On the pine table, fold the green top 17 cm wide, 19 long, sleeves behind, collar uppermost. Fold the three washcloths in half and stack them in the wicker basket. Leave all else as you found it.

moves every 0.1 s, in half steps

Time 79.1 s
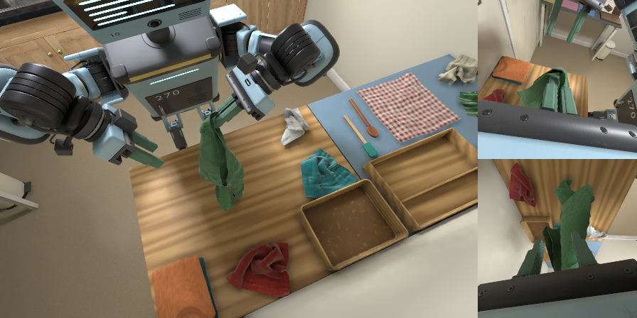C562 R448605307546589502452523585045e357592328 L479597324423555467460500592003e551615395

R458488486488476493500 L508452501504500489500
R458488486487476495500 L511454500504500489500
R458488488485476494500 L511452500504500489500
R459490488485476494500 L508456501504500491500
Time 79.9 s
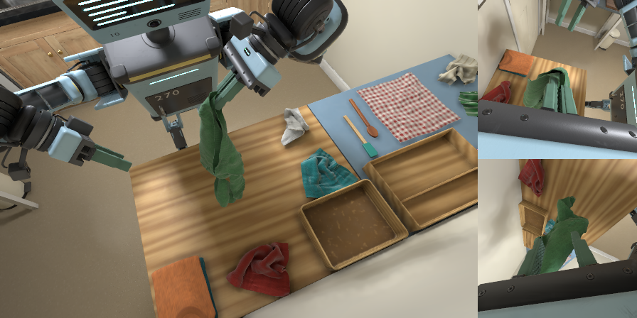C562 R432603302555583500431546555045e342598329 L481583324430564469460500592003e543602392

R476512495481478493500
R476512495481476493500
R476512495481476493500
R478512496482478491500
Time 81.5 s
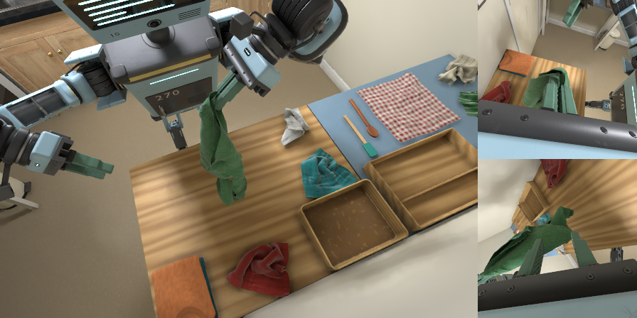C562 R421609300567574498426567507045e327611331 L481583324430564469460500592003e543602392

hold
hold
hold
hold
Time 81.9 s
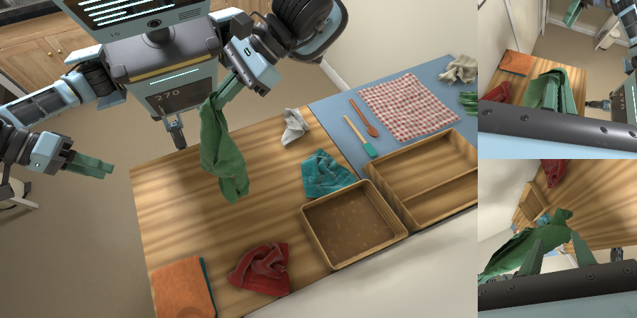C562 R421609300567574498426567507045e327611331 L481583324430564469460500592003e543602392

hold
hold
hold
hold
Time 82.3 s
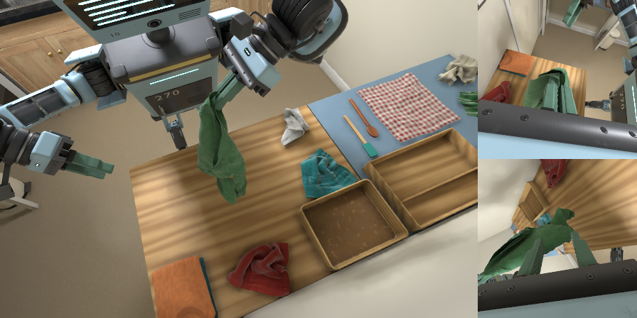C562 R421609300567574498426567507045e327611331 L481583324430564469460500592003e543602392

hold
hold
hold
hold
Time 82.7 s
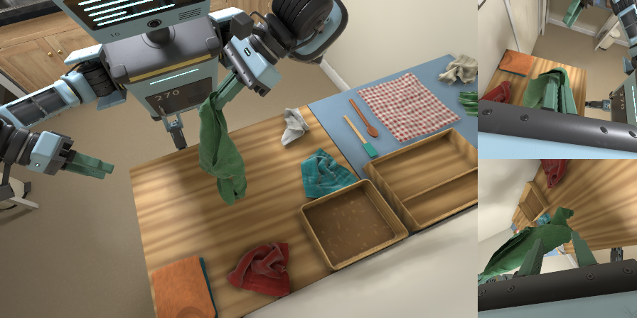C562 R421609300567574498426567507045e327611331 L481583324430564469460500592003e543602392

hold
hold
hold
hold
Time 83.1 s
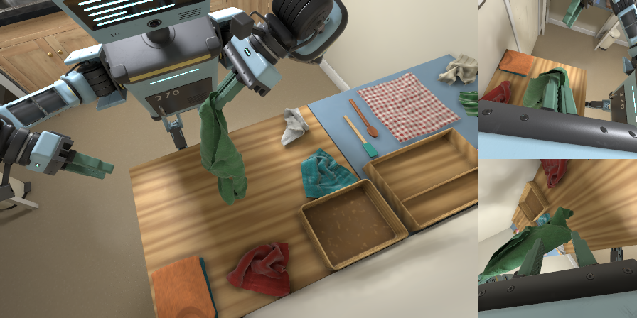C562 R421609300567574498426567507045e327611331 L481583324430564469460500592003e543602392

hold
hold
hold
hold
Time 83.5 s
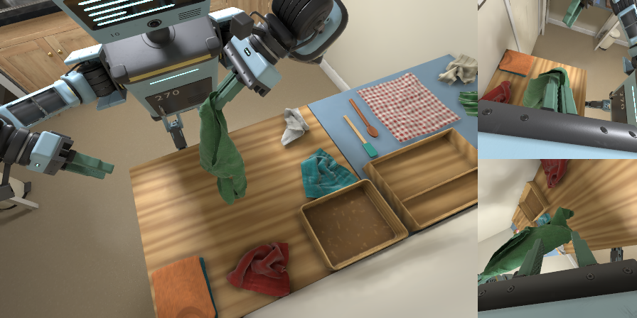C562 R421609300567574498426567507045e327611331 L481583324430564469460500592003e543602392

hold
hold
hold
hold
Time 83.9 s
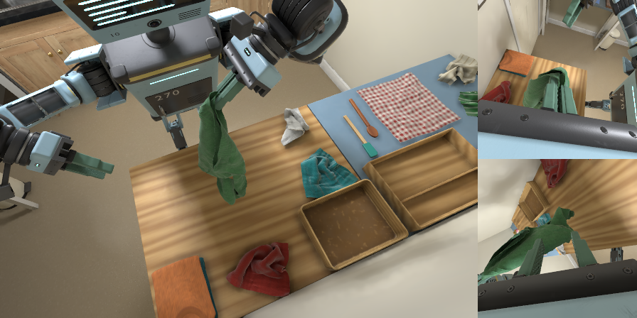C562 R421609300567574498426567507045e327611331 L481583324430564469460500592003e543602392

hold
hold
hold
hold
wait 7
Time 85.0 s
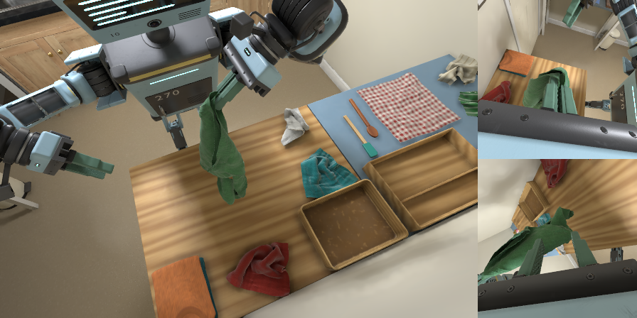C562 R421609300567574498426567507045e327611331 L481583324430564469460500592003e543602392

hold
hold
hold
hold
hold
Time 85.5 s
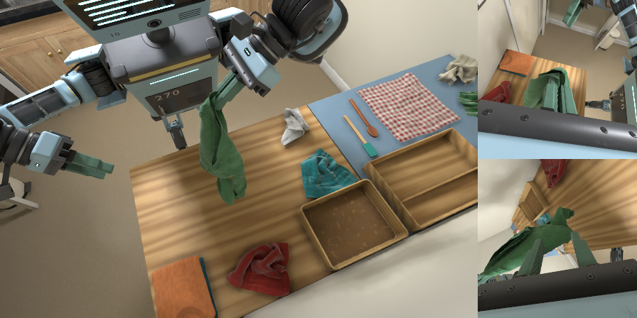C562 R421609300567574498426567507045e327611331 L481583324430564469460500592003e543602392

R506508507487494495500 L500502504501506498500
R512514513475488492500 L500504506501512496500
R514516514470486490500 L499504508500512496500
R514516514470486490500e475514514 L499504508500512496500
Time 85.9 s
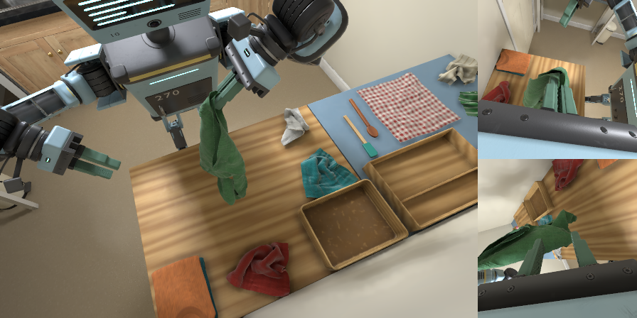C562 R423612302571569491430570489045e324614333 L481584325430566474467501594003e542602391

R513516516470486490500 L501506509501512496500
R513516516470486490500 L500506511501512496500
R513516516470486490500 L498504510500512496500
R513516516470486490500 L499506508500512496500
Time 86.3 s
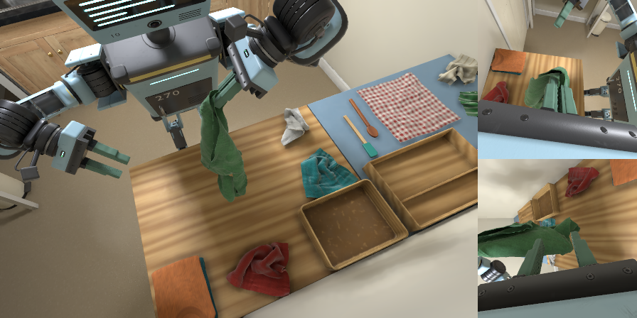C562 R426616306577561484437570465045e319618335 L481585327430569481475502597003e540602389

R513514516470486490500 L501504509501514496500e493492497
R513514516470488490503 L501504509501514496500
R514516519470486490500 L501504509500512496500
R514516519470486490500 L501506509500512496500
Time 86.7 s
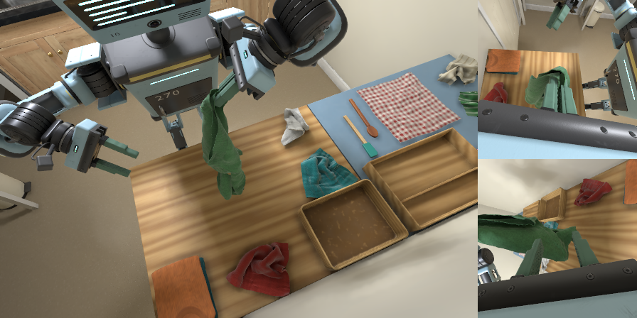C562 R429619310584551479447564444048e315622338 L481586329431571488485502599003e539601389

R513514516470486490500 L501506509501512496500
R513514516470486490500 L499506508501512496500
R512516518470486490500 L501506509500512496500
R512516518470486490500 L501504509500512496500
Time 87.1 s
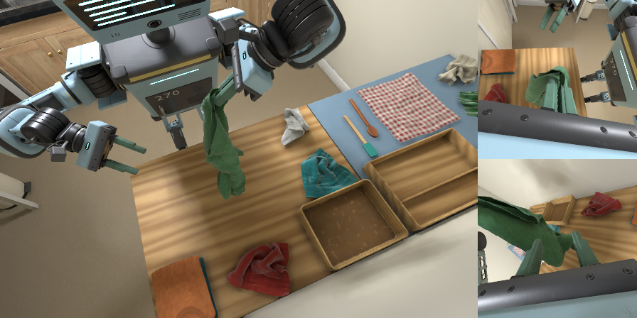C562 R431622313588541478457554428048e311626340 L481587331432573494493502600003e538601387

R514514519470486490500 L501504509501512496500
R514514519470488490500 L501504509501512496500
R512516520470488490500e489510511 L501506509500512496500
R512516520469486492500e490510509 L501506509500512496500
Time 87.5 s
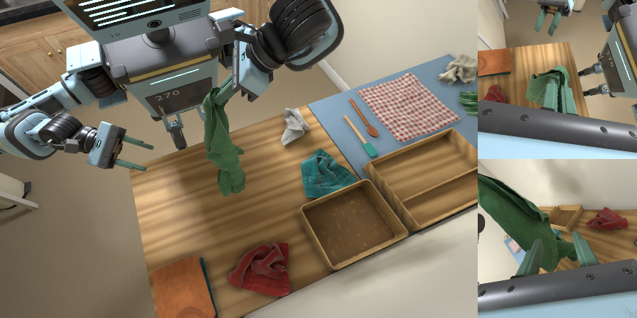C562 R434625317593529478468539413048e309629342 L482588333434575500502501600003e536601386

R512514520467486491500e495510507 L501504509501512496500
R513514520470486490503 L501504509501512496500
R514516519470486490500 L501506509501514496500
R513516520470486490500 L501506509500514496500
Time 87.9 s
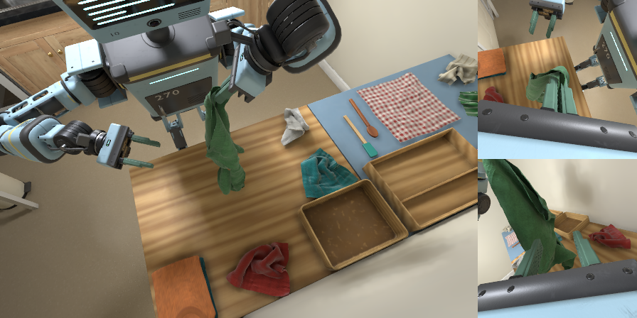C562 R437628322597516483481516403051e308631343 L482590335437577508513500599003e534600385

R513516520470486490500 L502504507500512496500
R512514520471488491500 L502504507501510496500
R506508513483492495500 L500502504501506498500
L501502503
